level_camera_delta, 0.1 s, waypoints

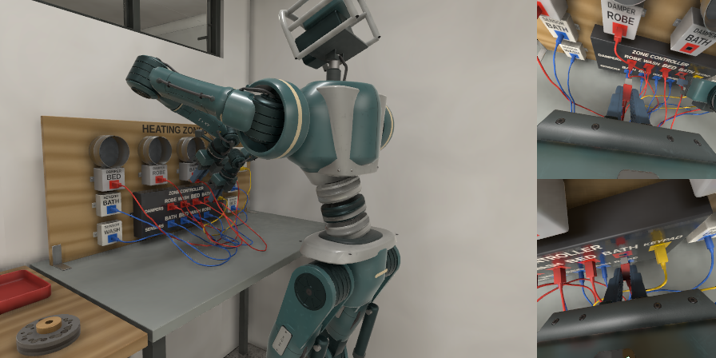R -222 259 1354, -47 82 32, 56 0 83, 14. L -242 147 1125, -58 71 40, 57 0 82, 14. Base. Camera 1188, 0 13 99, 100 -2 0

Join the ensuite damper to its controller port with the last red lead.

R496500503500499500486 L500500500500499500486 B500500500
